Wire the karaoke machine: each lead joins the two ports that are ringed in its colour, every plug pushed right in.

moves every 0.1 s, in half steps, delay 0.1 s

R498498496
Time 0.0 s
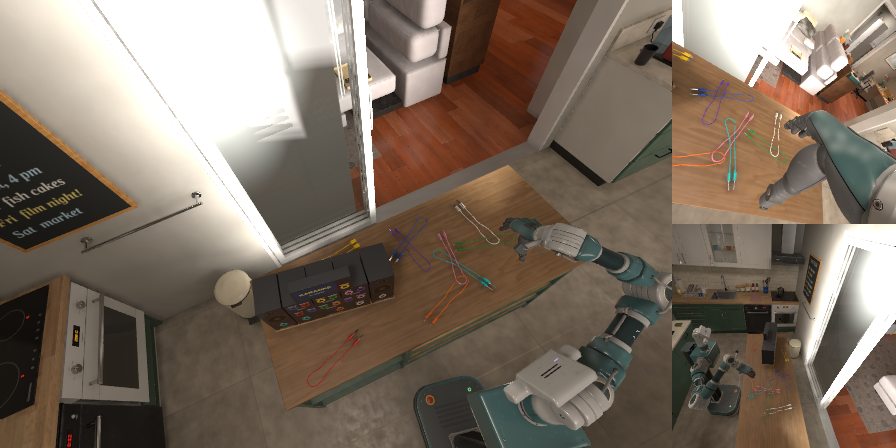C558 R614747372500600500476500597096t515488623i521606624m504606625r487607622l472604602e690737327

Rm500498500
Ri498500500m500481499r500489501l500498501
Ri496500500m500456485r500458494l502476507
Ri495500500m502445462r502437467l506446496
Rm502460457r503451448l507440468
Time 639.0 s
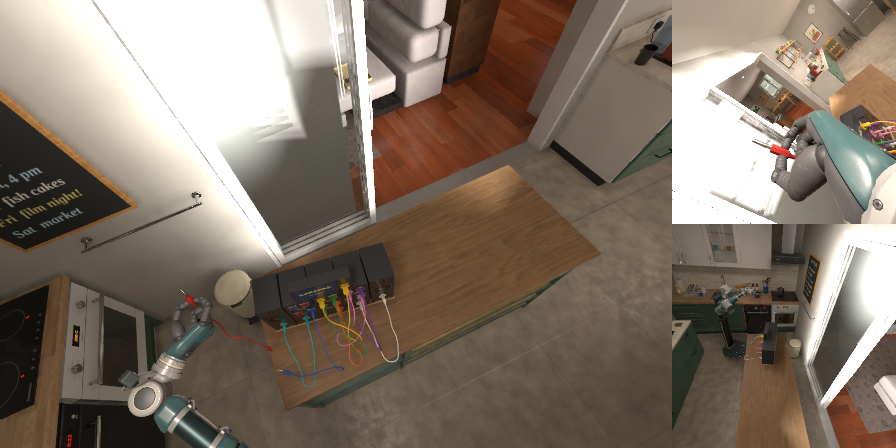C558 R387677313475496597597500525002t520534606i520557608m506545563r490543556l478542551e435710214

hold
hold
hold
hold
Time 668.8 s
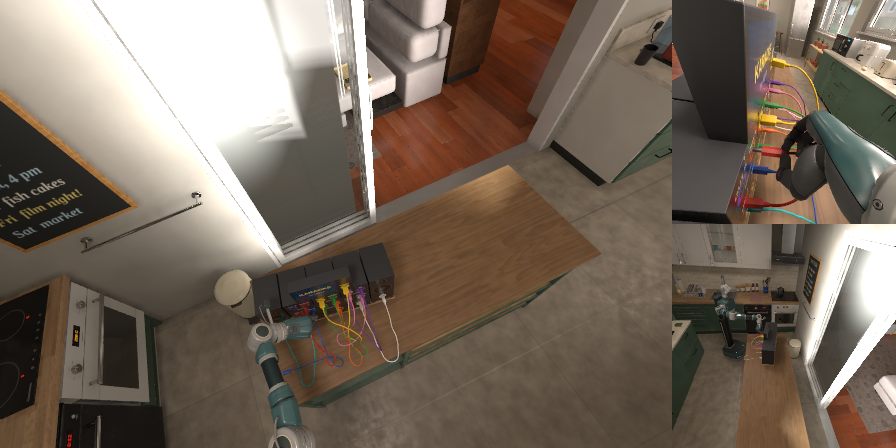C558 R434793330512588546599487501000t515538605i519554609m507545562r490543555l478542551e438746232

R493498508t504508496i502490494
R492498511t504509496i502489493
R492498511t504510496
R491498513
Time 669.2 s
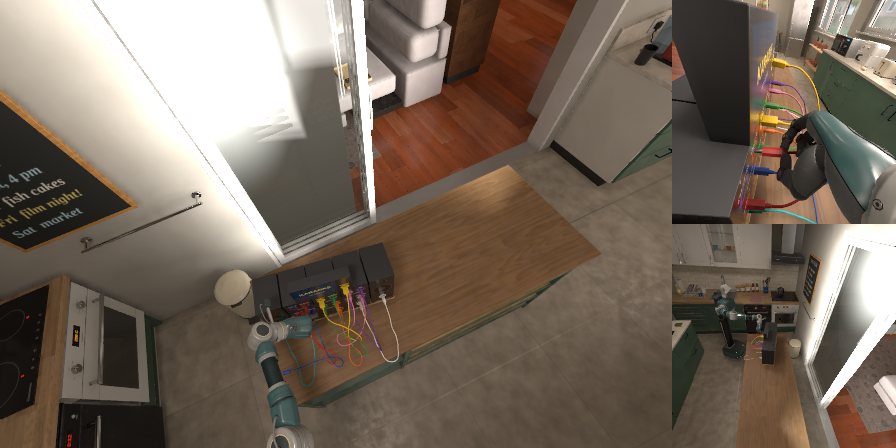C558 R435793331512588546599487500000t514538605i521554609m507545562r490543555l478542551e437747233

R490498516t504509496
R491498518
hold
hold
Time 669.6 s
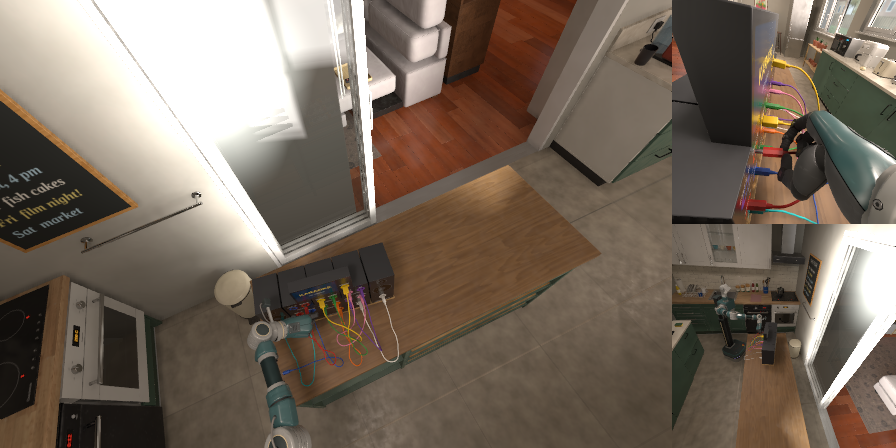C558 R435793331512588546599487499000t513539604i521554609m507545562r490543555l478542551e435748234

R490500516
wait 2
R488500515500500500500
R485502514500504500500
hold
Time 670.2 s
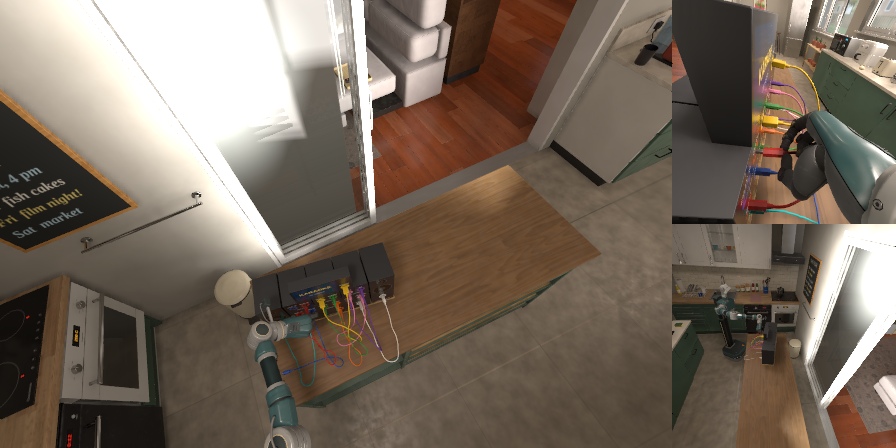C558 R435793331513588546599487498000t513539604i521554609m507545562r490543555l478542551e435748234

hold
hold
hold
hold
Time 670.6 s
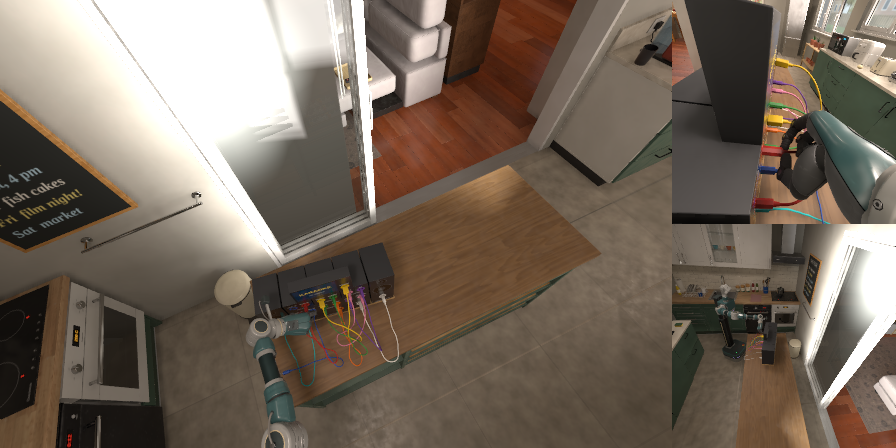C558 R433794333513588546599487497000t515539605i521554609m507545562r490543555l478542551e433748235

hold
hold
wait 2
R495498498
R496500496t503506498i500491494m500499502r500500501l500500501
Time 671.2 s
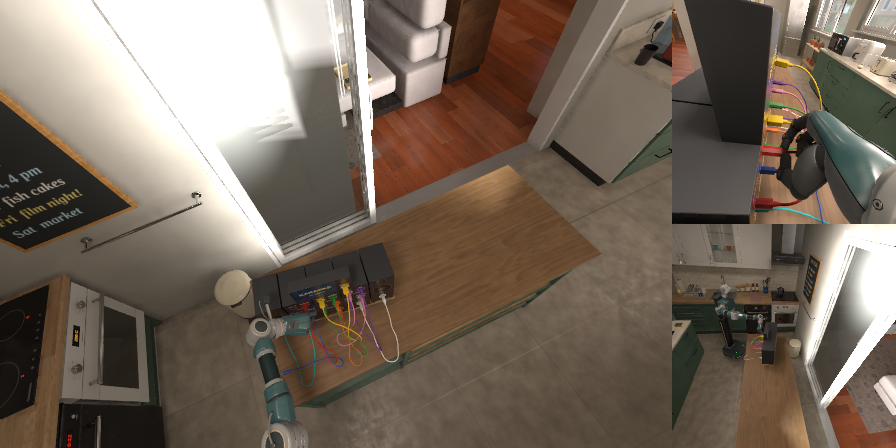C558 R433794333513588546599487497000t515539605i521554609m507545562r490543555l478542551e433748235

Rt503497500i499500497m500498506r500497503l501499503
Rt502489503i498510499m500499507r500498506l501498507
R496494496t501488501i497513499m500498508r500498508l500498504
R496488491t501488502i497513500m499500506
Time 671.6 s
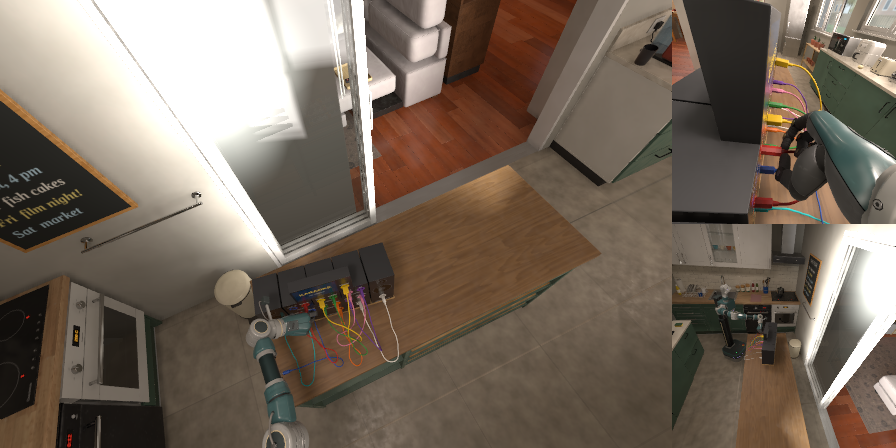C558 R433794333513588546599487498000t516536605i520557607m507544568r490541559l479540554e434748235

R500476478t500495500i498506500m499500504r500500504l500500502
R503468462t500499500i499501500
R507462447
R508464440l500500502
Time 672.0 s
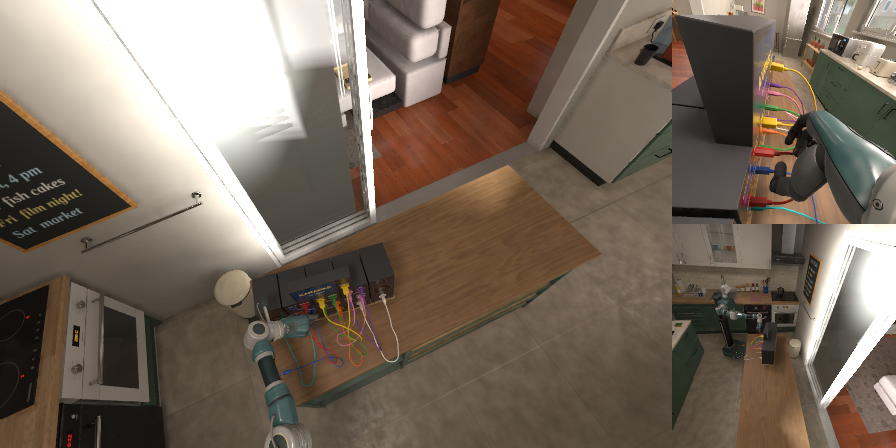C558 R433790329513588546599487498015t517526606i517569608m506543574r490540565l478540558e438744232

R505470448
R502480463
R500490482
hold
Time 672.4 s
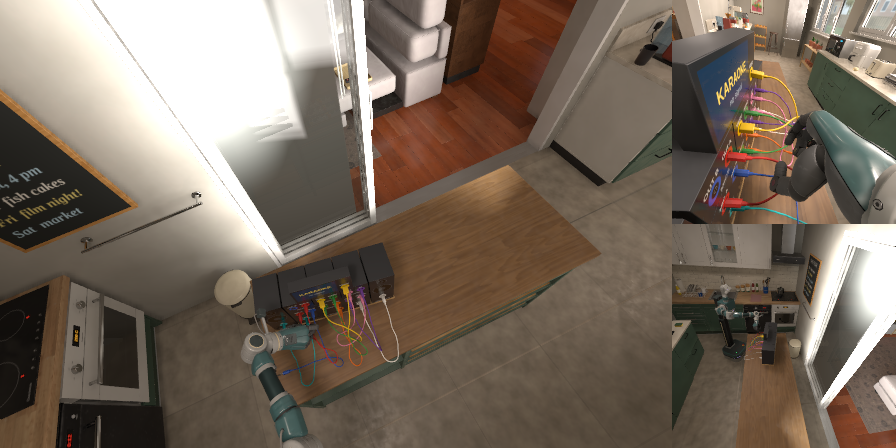C558 R435784319513588546599487498014t517526606i518568608m506543574r490540566l478540559e447740227

hold
hold
R495498494500496500500
R494498492500492500500
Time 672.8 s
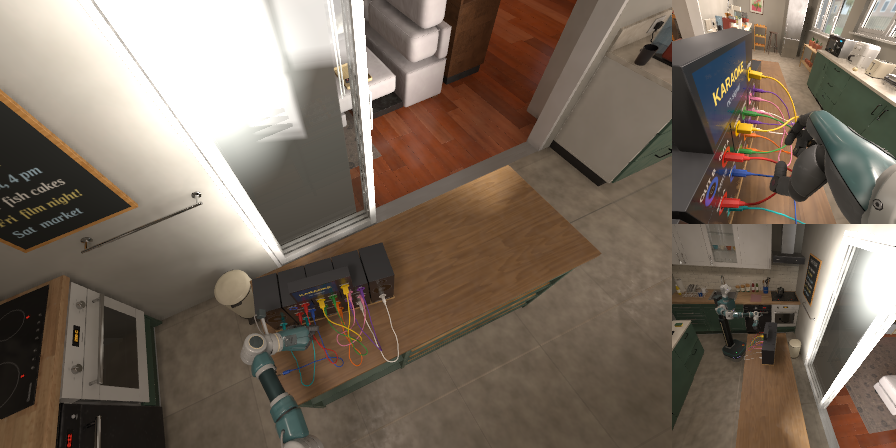C558 R435784319513588546599487498014t517526606i518568608m506543574r490540566l478540560e447739226

R489496488499482503500
R486496485499474503500
R481496480500468504500
R480498479500464504500
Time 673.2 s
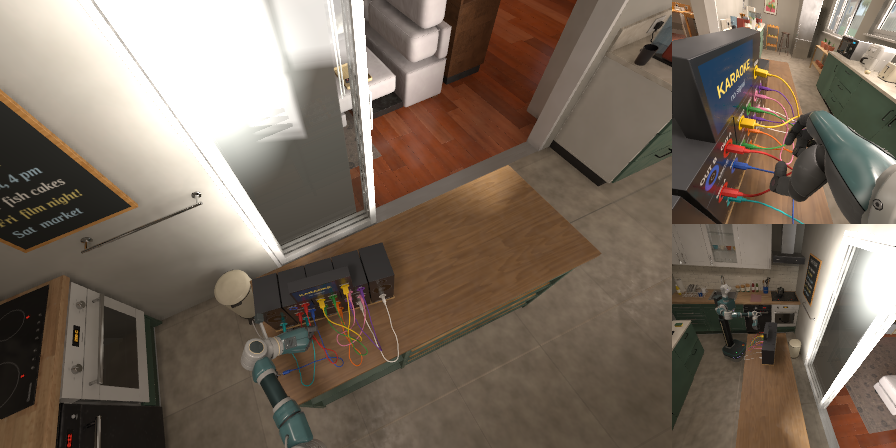C558 R433783317506588546599488509014t517526606i518568608m506543574r490540566l478540560e452739223

R478498479500460504500
R478498479500460504500
R478496479500460504500
R478496479500460504500
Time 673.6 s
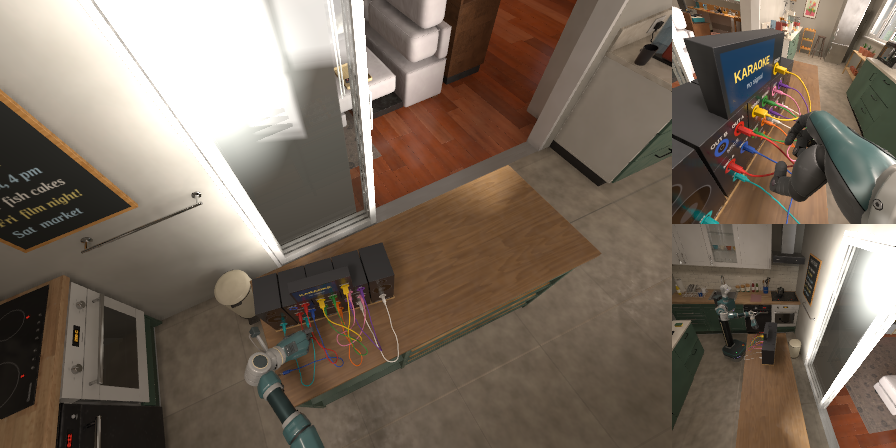C558 R429783313491588546593491535014t517526606i518568608m506543574r490540566l478540560e461739216

R478496479500460504500
R478498479498462505500
R478498479498462505500
R477498480500460504500
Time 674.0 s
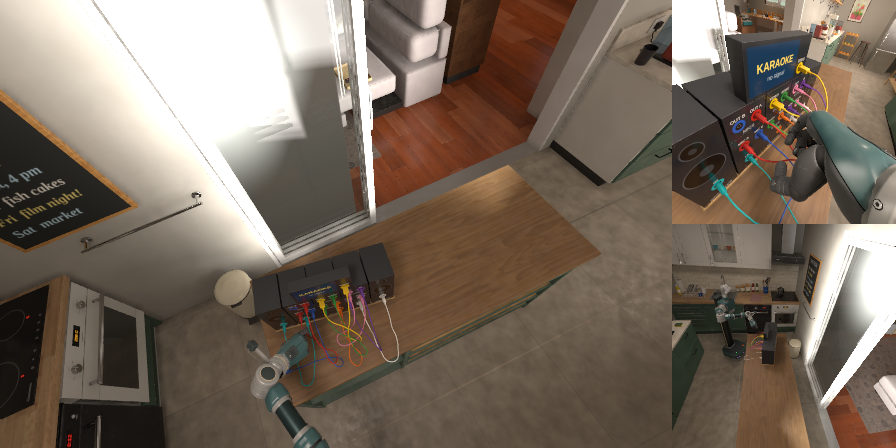C558 R424783309476588541580494560014t517526606i518568608m506543574r490540566l478540560e469741209

R477498480500460504500
R478500479500460504500
R478506479500460504500
R478514478500462504500
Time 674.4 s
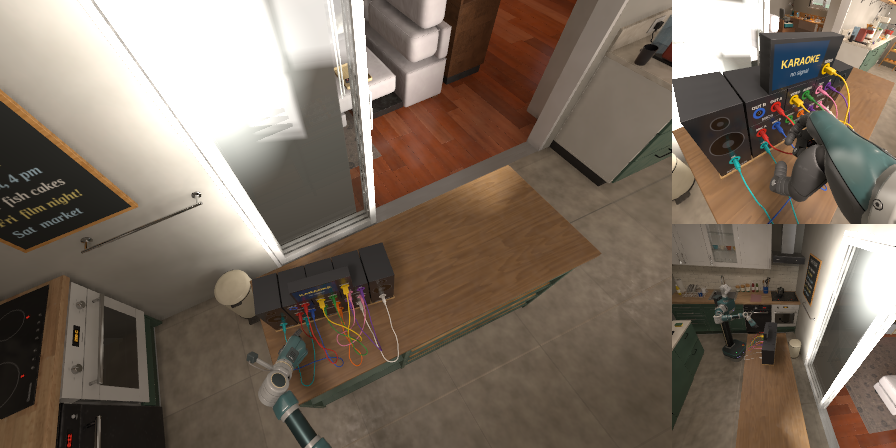C558 R420783305463587532561497580014t517526606i518568608m506543574r490540566l478540560e474744203

R478528478498462505500
R477538476498462505500e514518484
R478544475500462504500
R478548475500462504500
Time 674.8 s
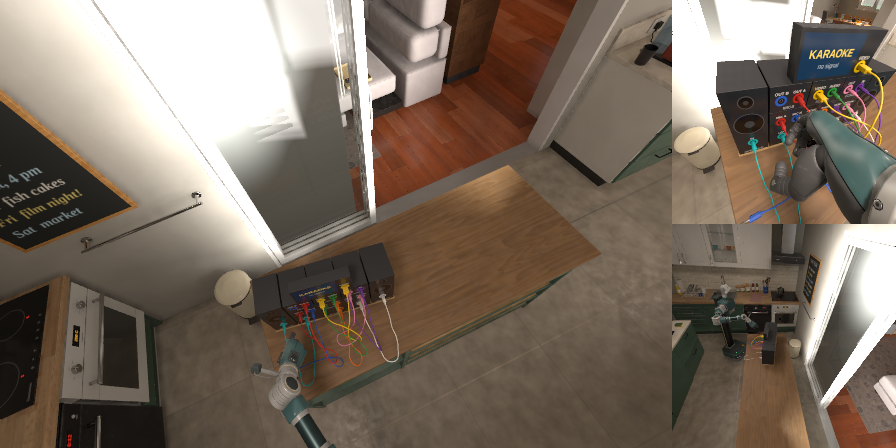C558 R415788300453586519537499593014t517526606i518568608m506543574r490540566l478540560e478747199

R478552473500460504500
R478552475500462504500
R479556477500466504500
R480562479499470503500
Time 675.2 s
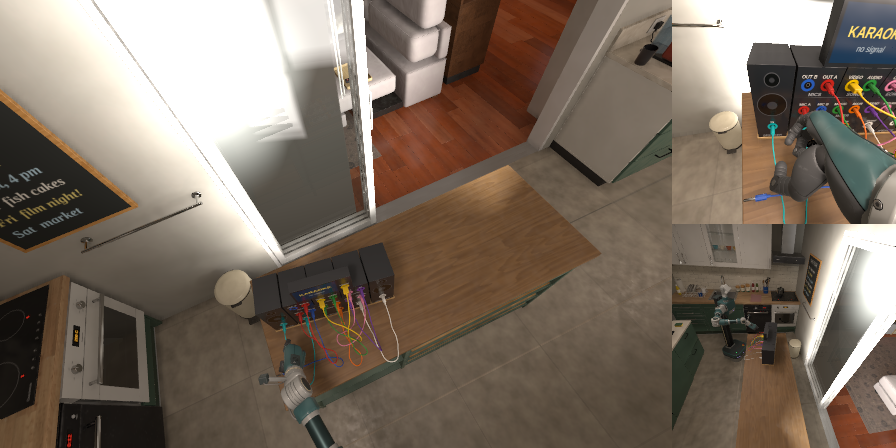C558 R411798295446584506510500599014t517526606i518568608m506543574r490540566l478540560e480753198

R487578482499476503500
R493588486499484503500
R499600489
R503604492e494536510
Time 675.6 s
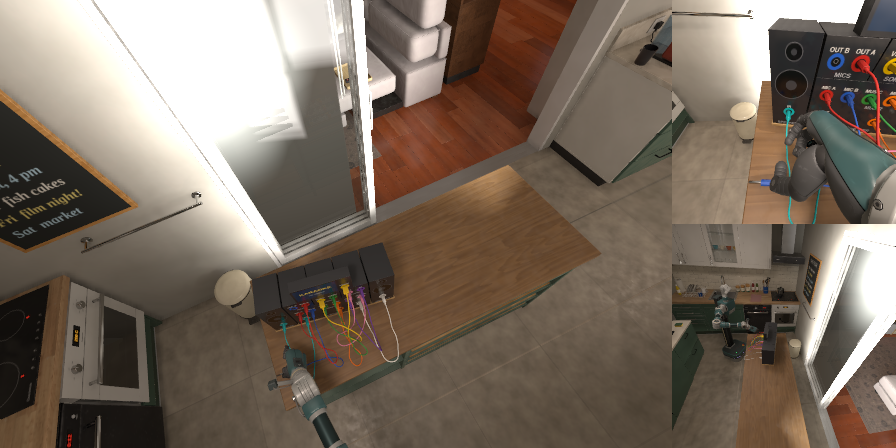C558 R408813291444583496493501600014t517526606i518568608m506543574r490540566l478540560e480761198

R503600492
R502586495502500499500
R500562496
R500540496
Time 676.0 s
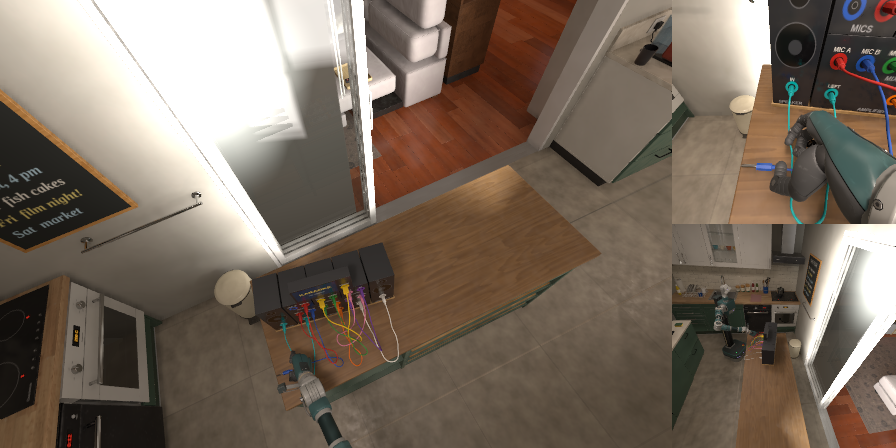C558 R409833290444583495492500600014t517526606i518568608m506543574r490540566l478540560e478769200

R498518496
hold
hold
R496498497499500498500
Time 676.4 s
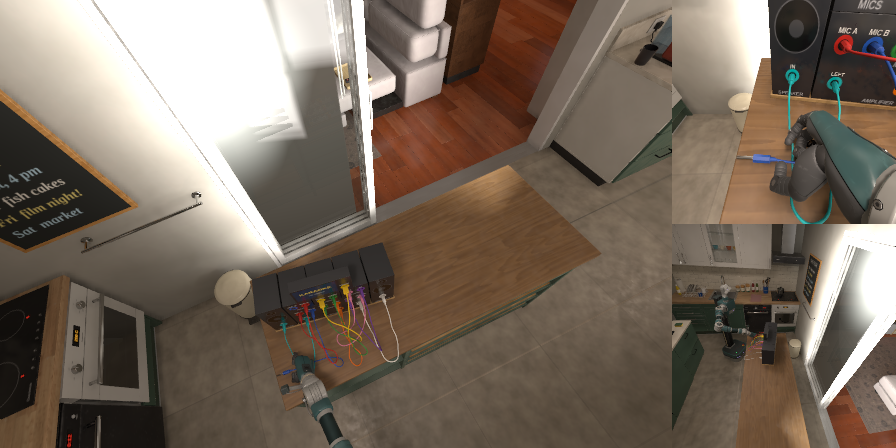C558 R409839290444583496492500600014t517526606i518568608m506543574r490540566l478540560e478771200

hold
hold
R487502496502494499500
R474508493501488497500
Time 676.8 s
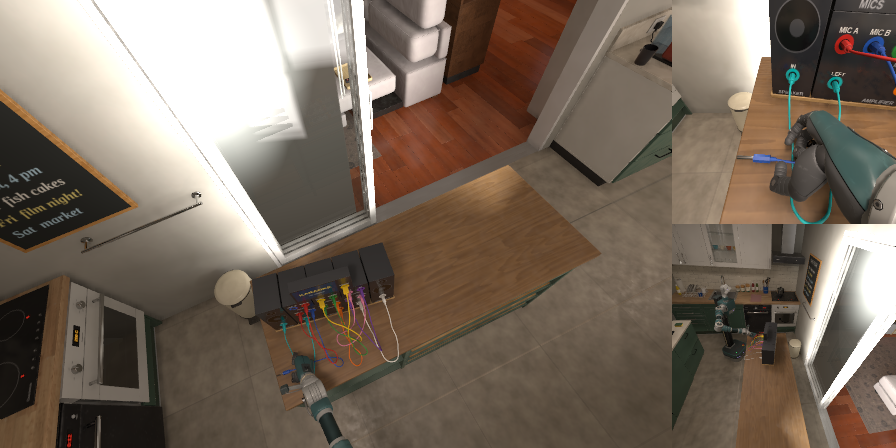C558 R409839290445583495492500600014t517526606i518568608m506543574r490540566l478540560e478771201

R463518489500484496500
R462524490502482495500
R469524491
R483520493501494497500
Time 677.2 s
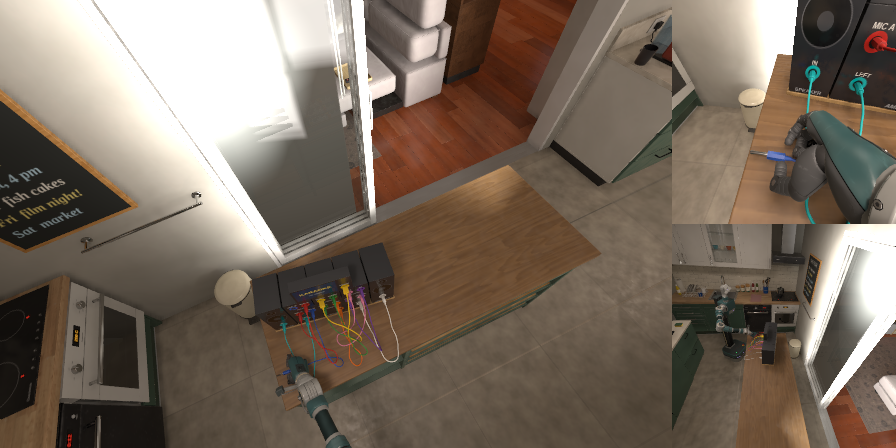C558 R403843288448585490481500598014t517526606i518568608m506543574r490540566l478540560e476774204

R493510495500498500500
hold
hold
hold
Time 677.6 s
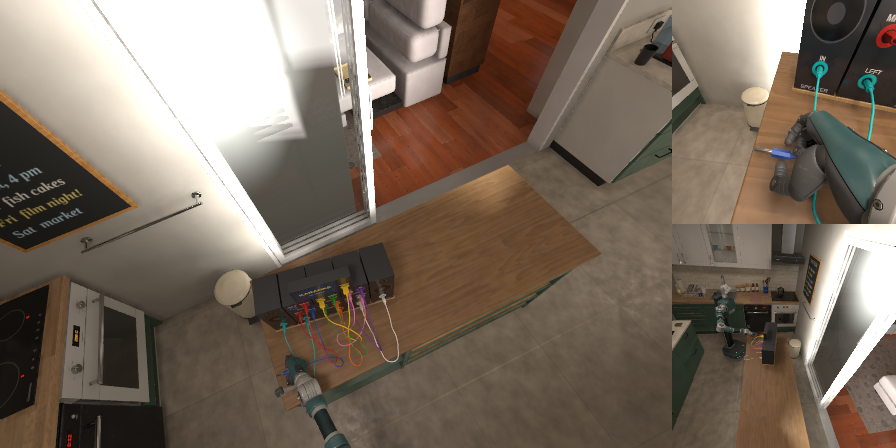C558 R402845288448585489479500598014t517526606i518568608m506543574r490540566l478540560e475775204

hold
R496502497
R496504497
R496506497
R497506499
R499508498
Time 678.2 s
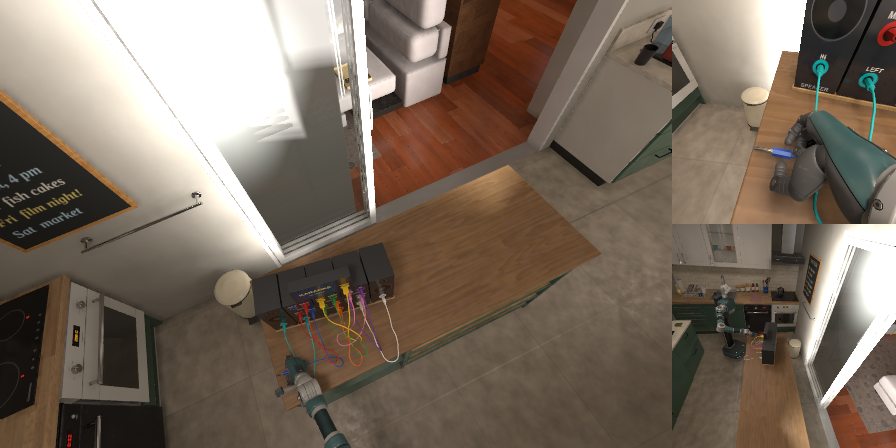C558 R402846287448585489479500598014t517526606i518568608m506543574r490540566l478540560e474776205

R499508498
R496498497l501499500
R498496496r500500501
Rm501500501
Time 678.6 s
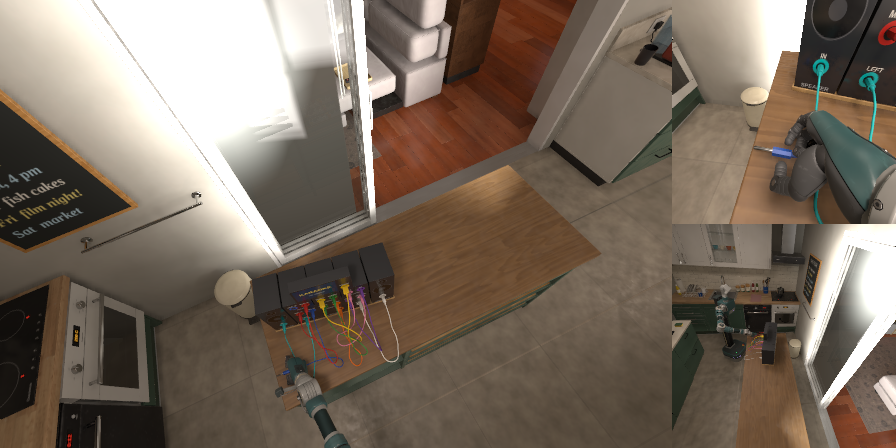C558 R402846288448585489479500598014t517526606i518568608m506543574r490540566l479539560e474776205

hold
hold
hold
Rt500504500i500496500
R497504499t500505500i500495500m499500500
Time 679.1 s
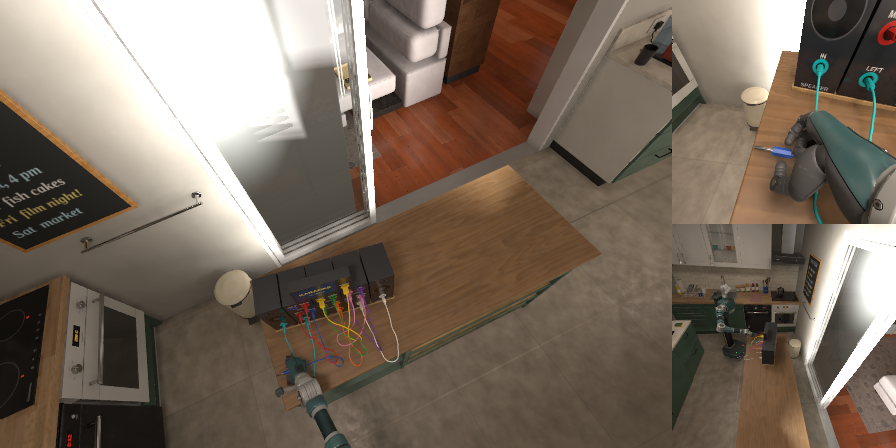C558 R402846288448585489479500598014t517526606i517568608m507543575r490540566l479539560e474776205

Ri500495500
R498504496i500495500
Rt500501500i500495500
Rt500502500i500495500
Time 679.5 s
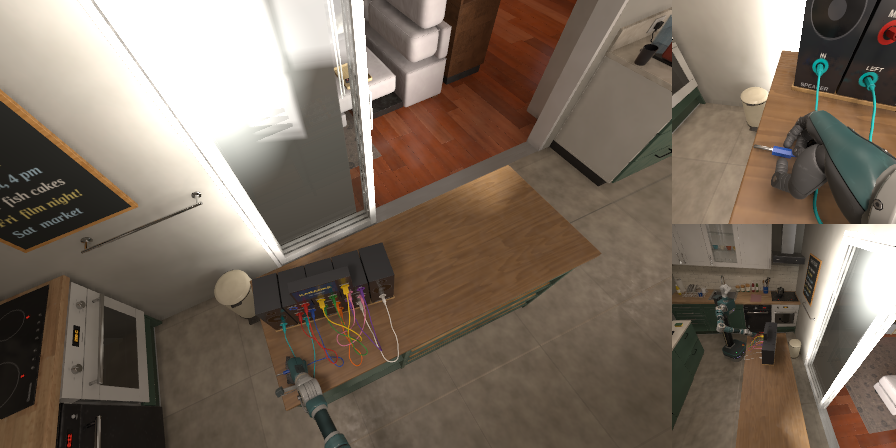C558 R402847288448585490479499598007t517531606i518562608m506543574r490540566l479539560e474776205

Rt500503500i500495500
Rt500503500i500501500
Rt501501499i501497498r500500499
Rt501505497i501493496m500501498r500500498l500501498
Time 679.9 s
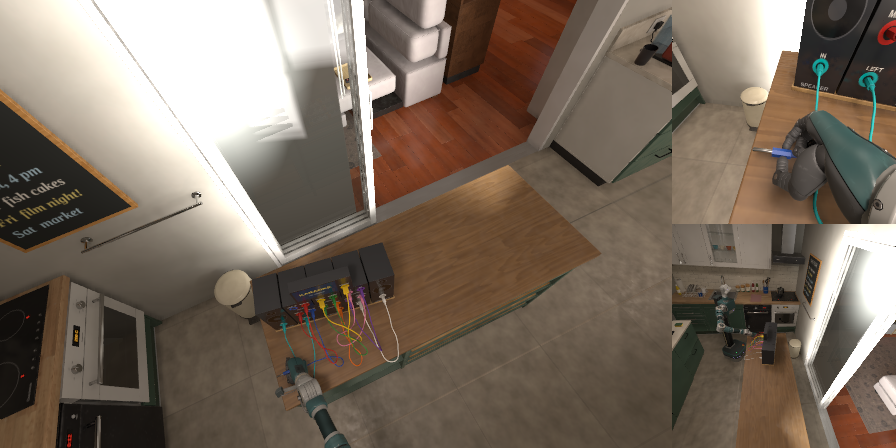C558 R402847288448585490479499598003t517533607i518559609m506543574r490540566l479539560e474776205

Rt501508496i502489495m500500497r500500497l500500497
Rt501509496m500500497r500500497
Rm500500497r500500497l501500497
R496498497500500500500m500500497r500500497
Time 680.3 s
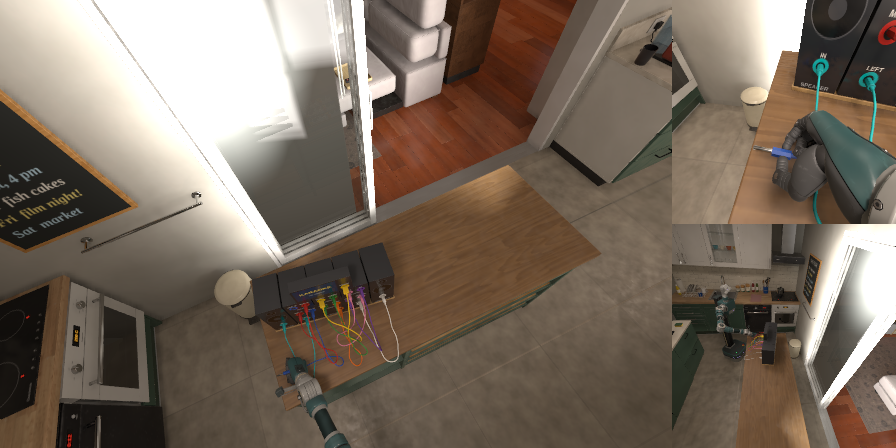C558 R402847288448585490479499598002t518533606i519557607m506543571r490540564l479539557e474776205

R498496496t501514493i502487493m500500497r500500497l501501498
R498492496t501515492i502486492m500500497r500500497l500500498
R498482496498502501500t501513493i502488493m500500497r500500497l500500498
R496466497500504500500t501509496i500491496m500500497l500500498
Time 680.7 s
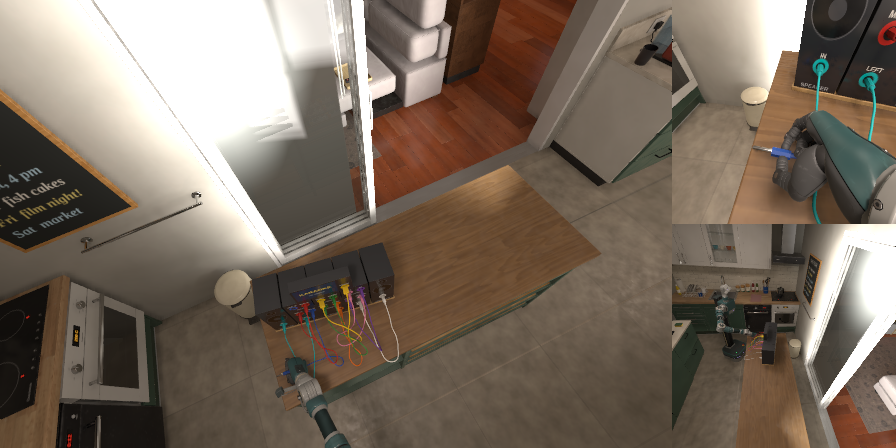C558 R402846288448585489479499598001t518534607i520557608m506543567r490540561l479540554e474776204

R496444500502508499500t501507496i501493497m501500497r500501497l500501498
R497422504504516498500m500501498
R499404507504522498500l500501499
R500392509504528498500m500501499r500501499l500501499
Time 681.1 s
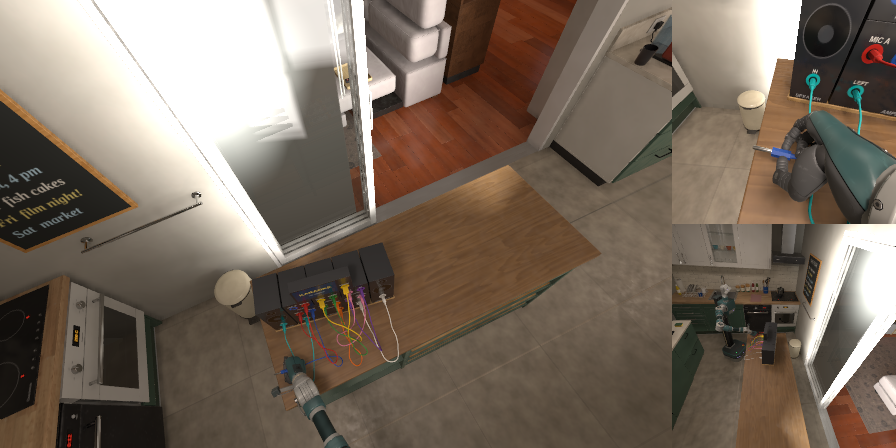C558 R402836288448585493485499599002t518533607i519557608m507544564r490541557l479540552e476770203

R503396510504532496500t501508496i501492496
R508410512504536496500t501510495i501491495r499501499l500501500
R513430516505538497500t501512494i501489494r499502499
R517444521507540496500t501510495i500491495
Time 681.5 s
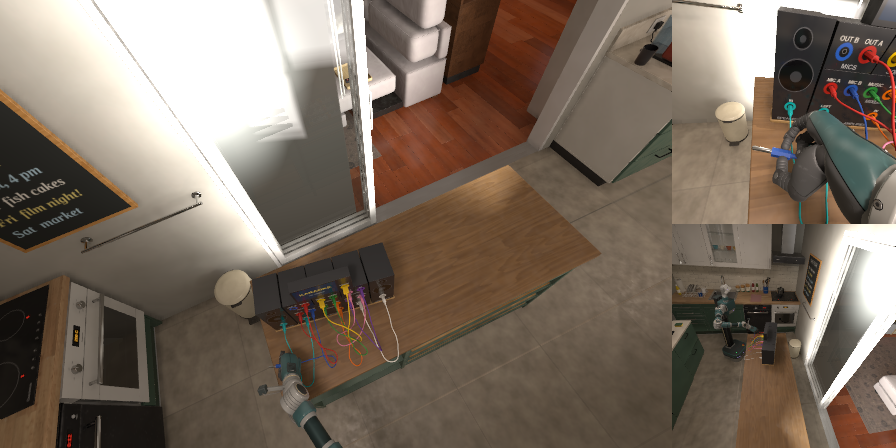C558 R403816291451587507507496600002t518533607i520557608m506545563r490542556l478541551e478761200

R522452521507540496500t501508496i500492496
R522452521507540496500i500493496e492486511
R522452521507540496500e489482514
R518452522506540495500
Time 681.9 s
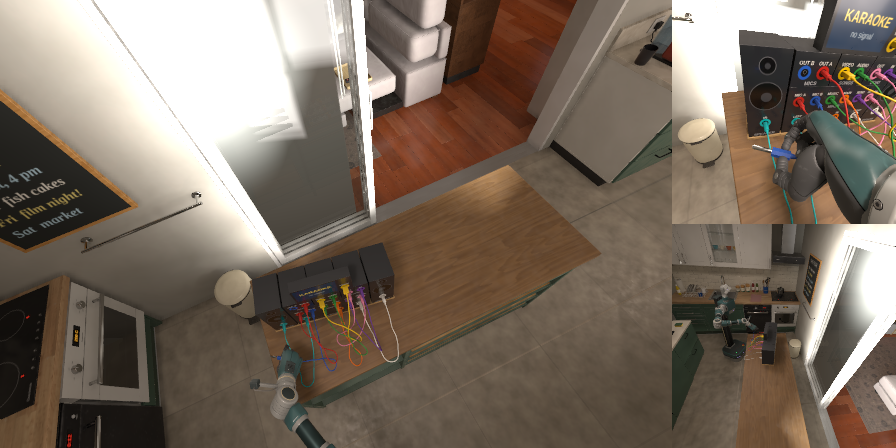C558 R408806296457587524534491594002t518533607i519556608m507545563r490543556l478542551e478758201

R520454521506540495500
R520456521507540496500i501492496
R520464521507540496500i501493497
R517474521506540495500
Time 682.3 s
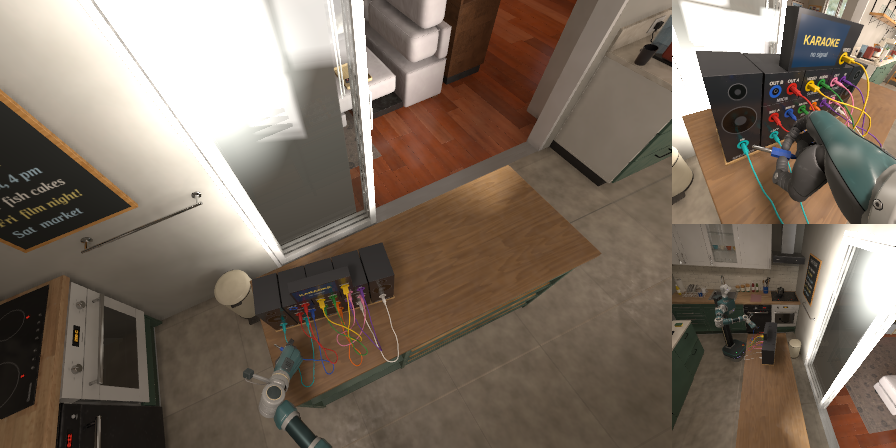C558 R414796302469587539559485580002t518533607i519556608m507545563r490543556l478542551e475755205

R515486521504540496500
R515496521506540495500i501492496
R515500521506540495500i501493496
R515500521506540495500i501492496
